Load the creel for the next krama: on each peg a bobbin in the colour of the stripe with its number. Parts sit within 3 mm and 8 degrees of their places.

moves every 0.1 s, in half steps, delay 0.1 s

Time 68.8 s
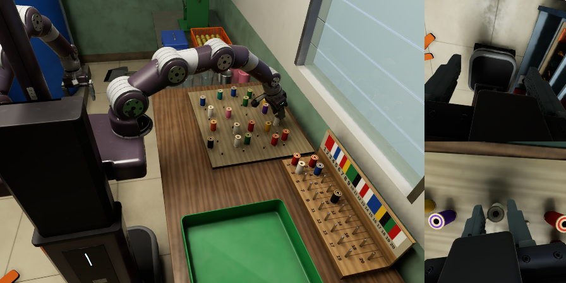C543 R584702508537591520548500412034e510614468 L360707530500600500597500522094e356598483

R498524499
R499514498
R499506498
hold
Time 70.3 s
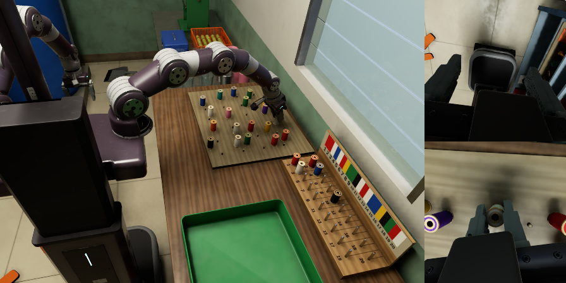C543 R584701508537590520548500412025e510614468 L360707530500600500597500522094e356598483

R499436489500502500500
R500432475500504500500
R505442450500508500500
R510458424499512502500
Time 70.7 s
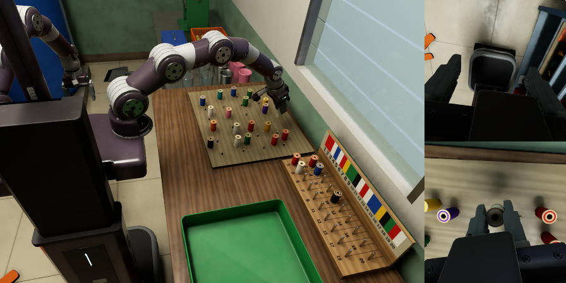C543 R585688503538590519545500411025e508603464 L360707530500600500597500522094e356598483

R513478404499516502500
R514494392498516499500
R513500388498518499500
R513500388500518500500
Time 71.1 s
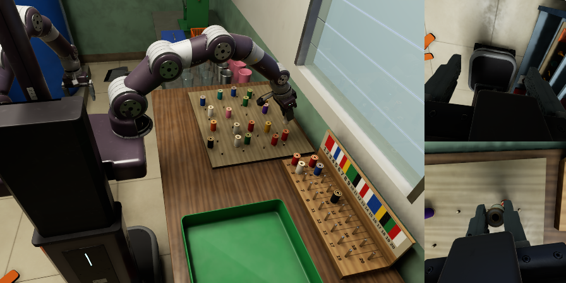C543 R588685480540591514534500406025e509597454 L360707530500600500597500522094e356598483

R514500390500516500500
R514502392498516499500
R514502392498518499500
R513502390500518500500
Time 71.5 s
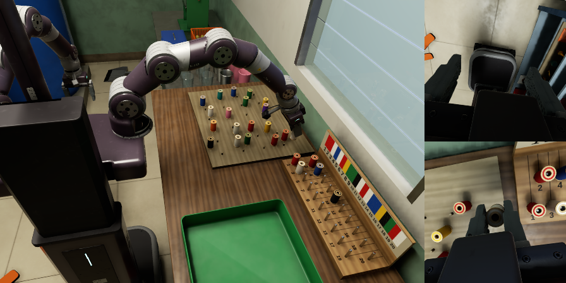C543 R592685454542591509520500402025e510595443 L360707530500600500597500522094e356598483

R513500390500518500500
R512502391500518500500
R512510398498518499500
R511516410498516499500
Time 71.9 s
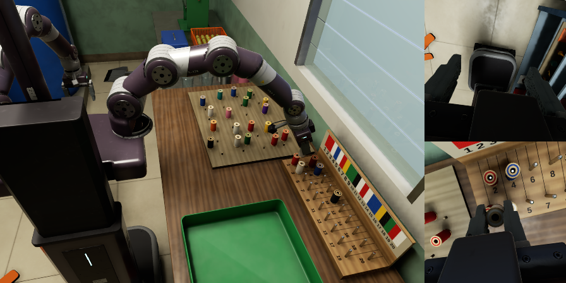C543 R594686434542591504509501400025e512597432 L360707529500600500597500522094e356598483

R508514430498512499500
R504510452500508500500
R502504478
R500502494500502500500
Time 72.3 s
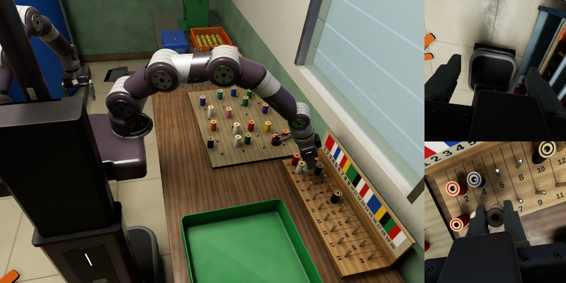C543 R596688423542591502502501400025e513600427 L360707529500600500597500522094e356598483

hold
hold
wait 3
R498500501
hold
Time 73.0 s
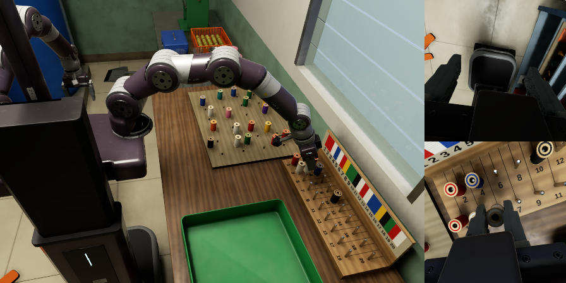C543 R596688423542591501502500400025e513600427 L360707529500600500597500522094e356598483

hold
hold
R498508499499500498500
R498514499
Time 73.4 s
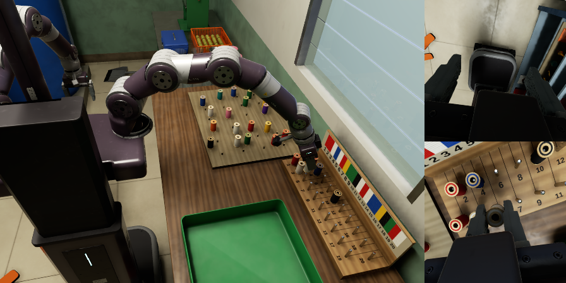C543 R596689423542591501502500400025e513600427 L360707529500600500597500522094e356598483

R498516499
R499516498
R499518498
R498518499
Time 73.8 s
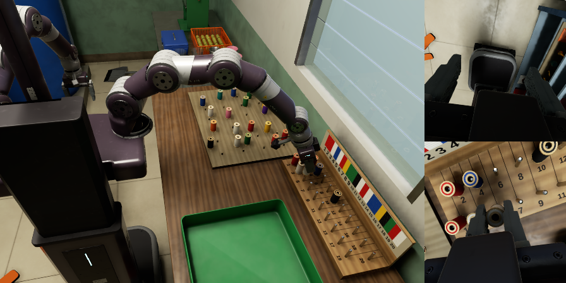C543 R596692423543590500502500400025e514602427 L360707529500600500597500522094e356598483

R498526499
R498532499
R498532499
R498530499
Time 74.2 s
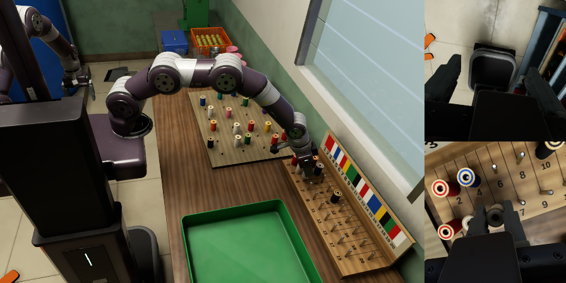C543 R596698423543590500502500400025e515606427 L360707529500600500597500522094e356598483

R498524499
R498514499
hold
R498502499
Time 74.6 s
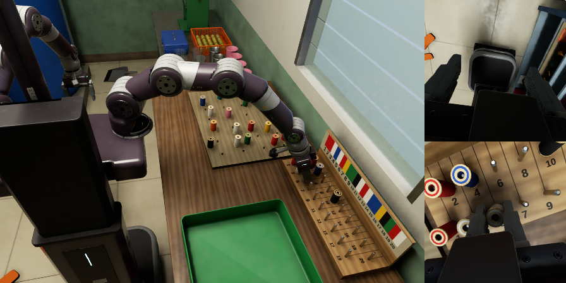C543 R596702423543590500502500400025e516608427 L360707529500600500597500522094e356598483

hold
hold
R498500499500500500510
R498500499500500500505
hold
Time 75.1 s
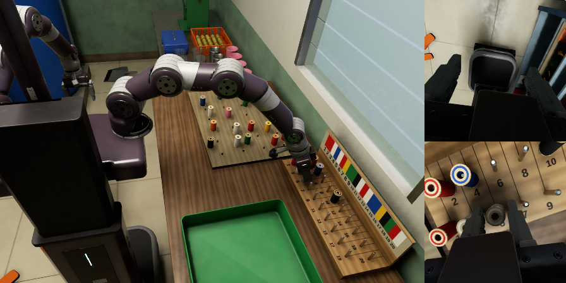C543 R596702423543590500502500400030e516608427 L360707529500600500597500522094e356598483

hold
R498498499
R498490499
R499478498
R499464498
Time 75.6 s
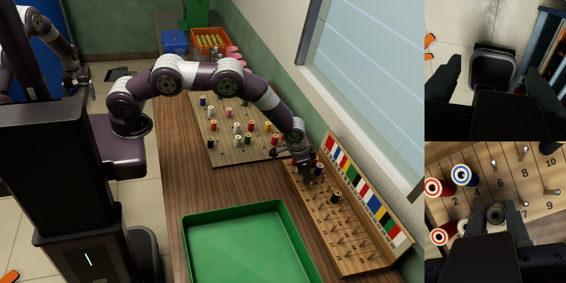C543 R596700423543590500502500400030e515607427 L360707530500600500597500522094e356598483

R498456501
R496456515500498500500
R495464536500494500504
R492478562501490498500
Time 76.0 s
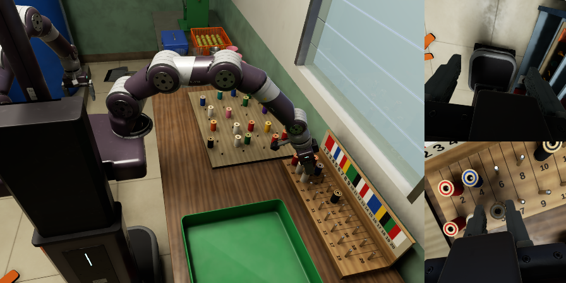C543 R595691427543590501504499400034e513600429 L360707529500600500597500522094e356598483

R488490584501486498500
R487496596501484496500e496484547
R487500598501486496500e496488548
R489504598502486494500e496494548 Le500500500
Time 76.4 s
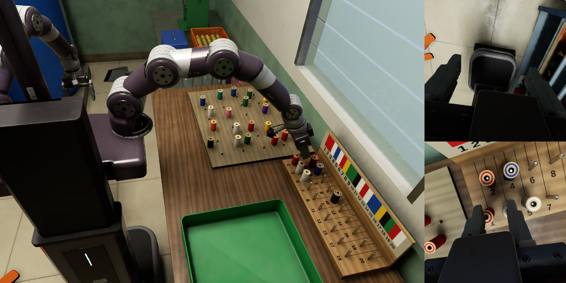C543 R593689444545589505513499401034e512597438 L360706530500600500597500522094e356598483

R486510600502486494500
R489514598502486494500
R487522596503486495500
R487524588503486497500
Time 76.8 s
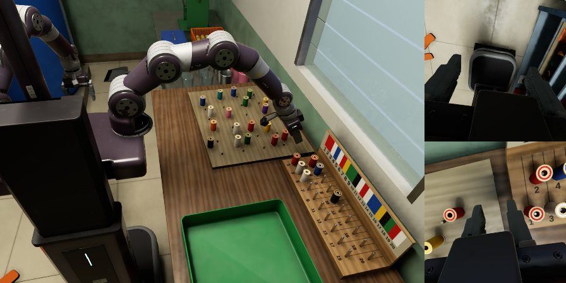C543 R591692468548587511524499403034e511599449 L360707530500600500597500522094e356598483

R488520577502486499500
R491512560502490499500
R494504540501492498500
R497500520
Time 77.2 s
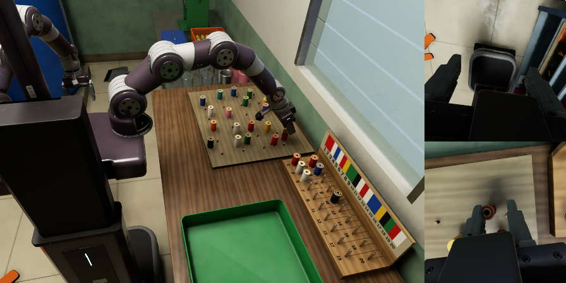C543 R589695481547587515531500405034e510602455 L360707530500600500597500522094e356598483

hold
hold
hold
hold
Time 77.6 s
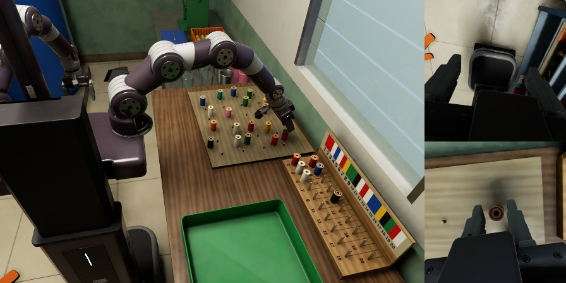C543 R589695483547587516533500405034e510602456 L360707530500600500597500522094e356598483

hold
R499500498
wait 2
R500512500
R499524502
R499536502
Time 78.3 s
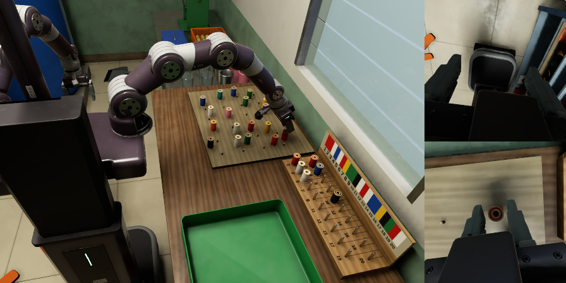C543 R589698483547587516533500405034e511604456 L360707530500600500597500522094e356598483

R498540499
R499532498
R499524498
R499514498
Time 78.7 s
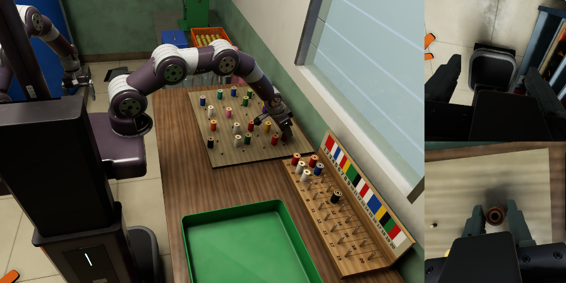C543 R589705483547587516533500405034e513609456 L360707530500600500597500522094e356598483

R498508499
hold
hold
hold
R499500498502500501488
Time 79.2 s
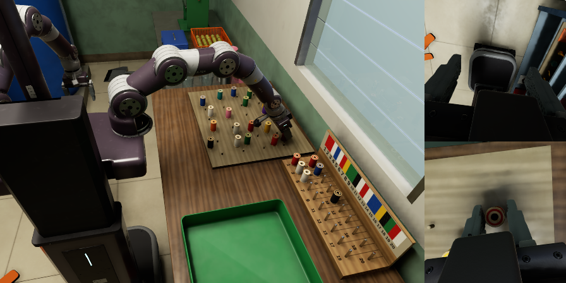C543 R589706483547587516533500405034e513610457 L360707530500600500597500522094e356598483

hold
R499500498500500500500
hold
R498500499500500500496
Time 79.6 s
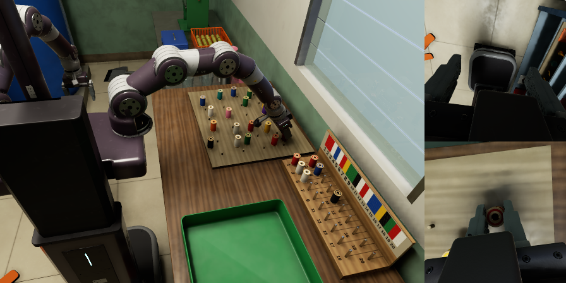C543 R589706483547587516533500405025e513610456 L360707530500600500597500522094e356598483

hold
hold
R501490498
R501478498
R498462499
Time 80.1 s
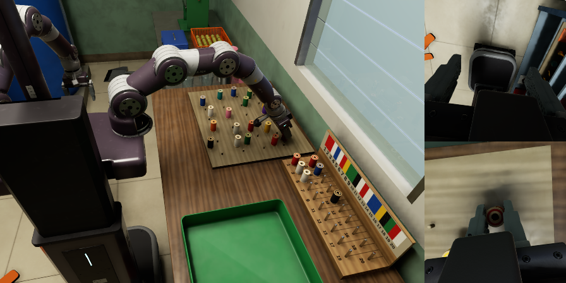C543 R589704483547587516533500405025e512608456 L360707530500600500597500522094e356598483

R497452497
R500440492
R507434481500502500500
R513444460500508500500
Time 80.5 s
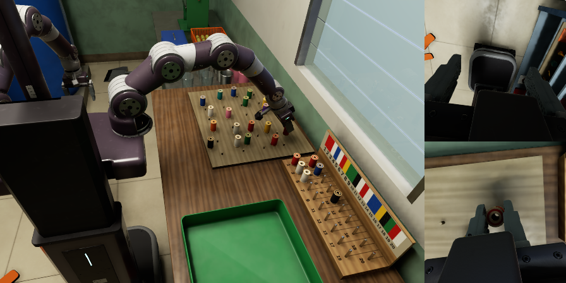C543 R590691481547587516532500405025e510600454 L360707530500600500597500522094e356598483

R520456439500512500500
R529476421500514500500
R534492410498514499500
R536500404498514499500
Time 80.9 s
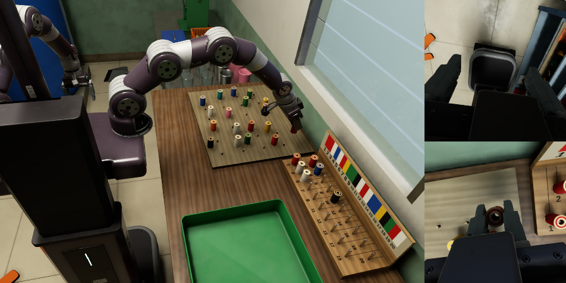C543 R595685468548587512524500403025e511597447 L360707530500600500597500522094e356598483

R534500403500514500500
R534500403500514500500
R536500404498514499500
R536502404498512499500
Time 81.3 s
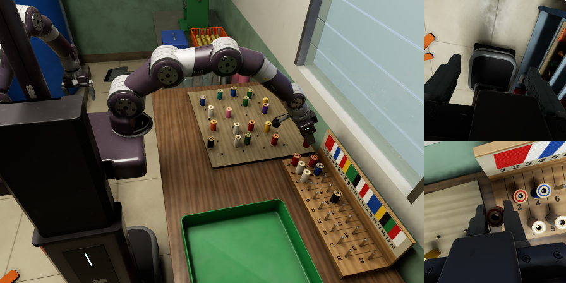C543 R603685447549587507514500401025e515602437 L360707530500600500597500522094e356598483

R533504405501512498500
R529510413501512498500
R526516426501510498500
R521514445501508498500
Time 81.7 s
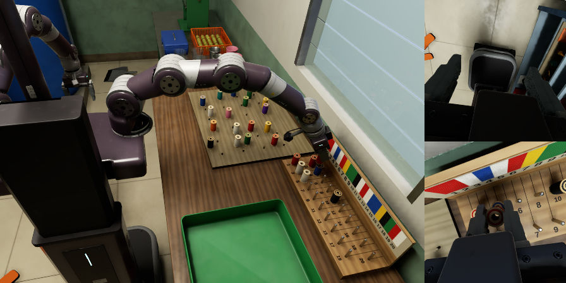C543 R610686428549587503506500400025e519610428 L360707529500600500597500522094e356598483

R512508462498506499500
R505502481498504499500
hold
hold
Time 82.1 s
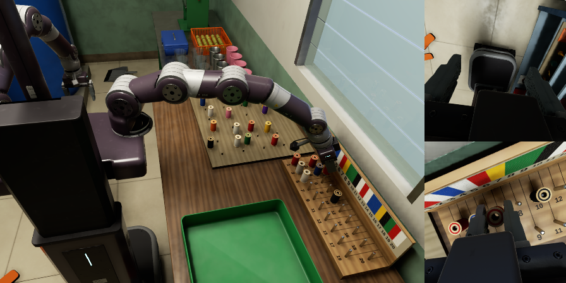C543 R613688421550587501502500400025e520613426 L360707529500600500597500522094e356598483

hold
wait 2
R498500501
hold
hold
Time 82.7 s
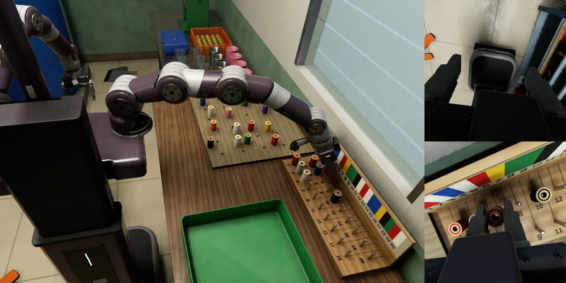C543 R613688422550587501502500400025e520613426 L360707530500600500597500522094e356598483

hold
R498508499
R500516500
R500518500
R498516499
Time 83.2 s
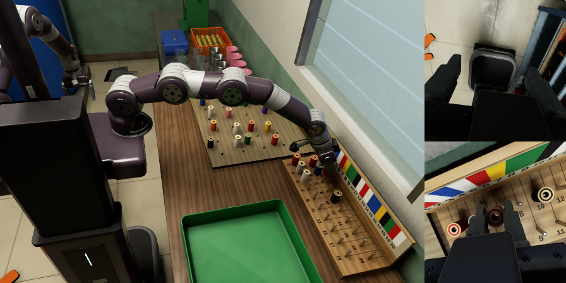C543 R613691422550587501502500400025e520615426 L360707529500600500597500522094e356598483

R498516499
R499518498
R498526499
R498532499
